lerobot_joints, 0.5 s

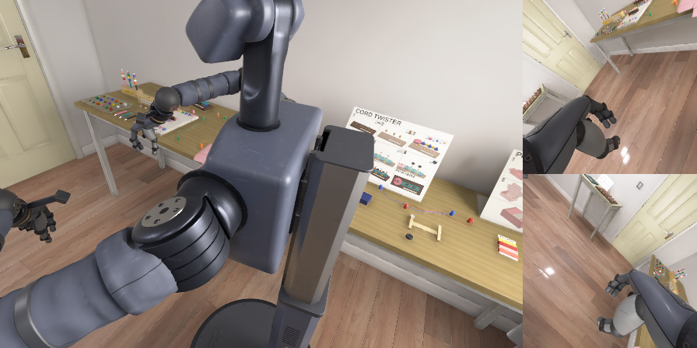R joints 91 56 -94 123 54 -74 72, 517 -197 223, 0 0 -100, 100 0 0, 45, tips 15 17 124, 24 77 125, 7 77 125, -10 40 66, -21 39 59. L joints 64 48 -73 101 66 -54 12, 569 155 133, 0 0 -100, -76 65 0, 21, tips 15 -29 124, 24 -65 125, 6 -65 125, -10 -40 66, -21 -39 60. Torso joints 727. Base. Camera -92 422 723, 23 -77 -59, -94 -34 8
{"right_j1.pos": 91.5, "right_j2.pos": 56.2, "right_j3.pos": -93.7, "right_j4.pos": 122.5, "right_j5.pos": 54.3, "right_j6.pos": -74.0, "right_j7.pos": 72.2, "right_grip.pos": 47, "right_thumb_x.pos": 15.1, "right_thumb_y.pos": 16.8, "right_thumb_z.pos": 124.3, "right_index_x.pos": 23.6, "right_index_y.pos": 76.9, "right_index_z.pos": 125.5, "right_middle_x.pos": 6.5, "right_middle_y.pos": 77.2, "right_middle_z.pos": 124.9, "right_ring_x.pos": -9.6, "right_ring_y.pos": 40.2, "right_ring_z.pos": 66.0, "right_little_x.pos": -21.4, "right_little_y.pos": 39.1, "right_little_z.pos": 59.5, "left_j1.pos": 64.1, "left_j2.pos": 48.1, "left_j3.pos": -72.7, "left_j4.pos": 100.6, "left_j5.pos": 65.9, "left_j6.pos": -54.1, "left_j7.pos": 11.8, "left_grip.pos": 22, "left_thumb_x.pos": 15.2, "left_thumb_y.pos": -28.8, "left_thumb_z.pos": 124.2, "left_index_x.pos": 24.0, "left_index_y.pos": -65.0, "left_index_z.pos": 125.1, "left_middle_x.pos": 6.1, "left_middle_y.pos": -64.8, "left_middle_z.pos": 125.1, "left_ring_x.pos": -9.6, "left_ring_y.pos": -40.0, "left_ring_z.pos": 65.7, "left_little_x.pos": -21.0, "left_little_y.pos": -39.3, "left_little_z.pos": 59.8, "t1.pos": 727.2, "forward.pos": 0.0, "left.pos": 0.0, "turn_left.pos": 0.0}

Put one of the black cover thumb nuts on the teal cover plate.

{"right_j1.pos": 91.5, "right_j2.pos": 56.5, "right_j3.pos": -93.6, "right_j4.pos": 122.7, "right_j5.pos": 54.4, "right_j6.pos": -73.9, "right_j7.pos": 72.0, "right_grip.pos": 47, "right_thumb_x.pos": 15.2, "right_thumb_y.pos": 16.7, "right_thumb_z.pos": 124.3, "right_index_x.pos": 23.6, "right_index_y.pos": 76.9, "right_index_z.pos": 125.4, "right_middle_x.pos": 6.5, "right_middle_y.pos": 77.3, "right_middle_z.pos": 124.8, "right_ring_x.pos": -9.6, "right_ring_y.pos": 39.9, "right_ring_z.pos": 65.2, "right_little_x.pos": -21.6, "right_little_y.pos": 39.5, "right_little_z.pos": 59.2, "left_j1.pos": 64.1, "left_j2.pos": 47.9, "left_j3.pos": -72.7, "left_j4.pos": 100.5, "left_j5.pos": 65.7, "left_j6.pos": -54.2, "left_j7.pos": 12.0, "left_grip.pos": 22, "left_thumb_x.pos": 15.4, "left_thumb_y.pos": -29.0, "left_thumb_z.pos": 124.3, "left_index_x.pos": 24.0, "left_index_y.pos": -64.4, "left_index_z.pos": 125.2, "left_middle_x.pos": 6.1, "left_middle_y.pos": -64.6, "left_middle_z.pos": 125.2, "left_ring_x.pos": -9.6, "left_ring_y.pos": -40.0, "left_ring_z.pos": 65.5, "left_little_x.pos": -20.8, "left_little_y.pos": -39.3, "left_little_z.pos": 60.0, "t1.pos": 727.2, "forward.pos": 0.4, "left.pos": 0.0, "turn_left.pos": -7.7}
